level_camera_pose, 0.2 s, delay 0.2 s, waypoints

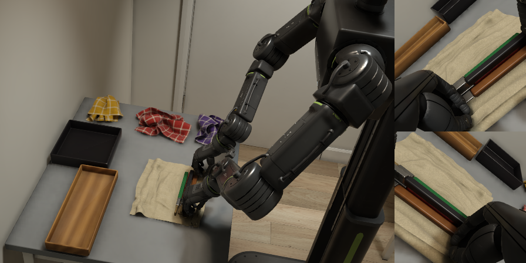R 136 1087 1126, 10 99 -11, -97 12 19, 2, tips 13 33 103, 18 47 105, 3 49 105, -11 48 102, -24 50 92. L 113 1086 984, 13 99 6, 97 -12 -19, 0, tips 13 -33 103, 18 -45 104, 3 -47 105, -11 -48 102, -23 -50 92. Base. Camera 1111, 7 63 77, 99 -11 0
R534772531510599489403512519002t500500500i500500500m500500500r500500500l500500500 L528772496513599506597488481000t500500500i500500500m500500500r500500500l500500500 B500500500

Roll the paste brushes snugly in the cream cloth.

R534774531509599489403511520009t500495501i500504501m500502500r500503500l500503500 L528774496513599506597488481010t500506502i500495501m500496501r500497500l500497500
